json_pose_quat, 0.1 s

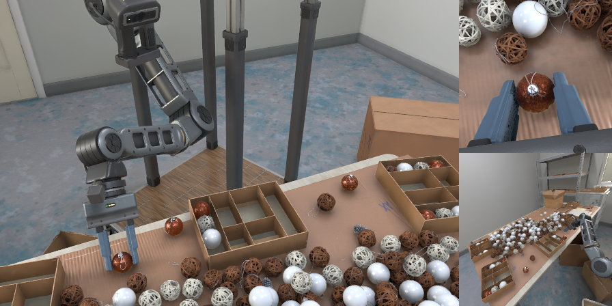R 699 498 24, 33 57 -76, 86 -51 0, 39. Camera 933 980 626, -61 -54 -58, -66 75 0
{"arm": {"position": [0.699, 0.498, 0.024], "rotation": [0.175, -0.813, -0.466, -0.301], "gripper": 0.039}}

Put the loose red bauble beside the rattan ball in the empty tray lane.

{"arm": {"position": [0.696, 0.498, 0.038], "rotation": [0.171, -0.807, -0.479, -0.300], "gripper": 0.036}}
